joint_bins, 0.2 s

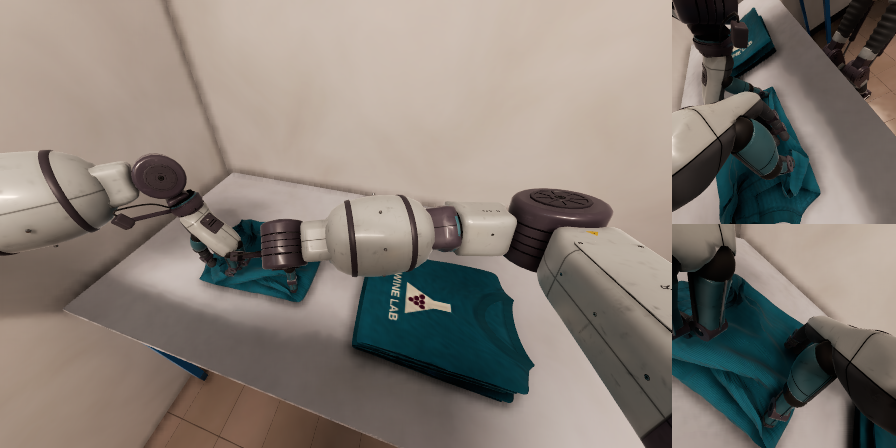R joints 108 14 -98 114 37 -89 97, 599 181 37, 2 0 -100, 99 12 2, 119, tips 21 -12 152, 30 128 154, 6 128 154. L joints 109 79 -87 120 101 -72 -55, 531 358 89, 1 27 -96, 5 96 27, 30, tips 21 -33 153, 29 -83 154, 6 -83 154. Torso joints 405. Base. Head 9 43. Camera 229 12 561, 72 11 -68, 15 -99 0

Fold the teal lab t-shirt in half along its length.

127 128 128 128 127 128 128 254 128 128 128 128 128 128 128 128 128 128 128 128 128 128 128 128 64 128 128 128 128 128 128 128 128 128 128 128 128 128 128 128
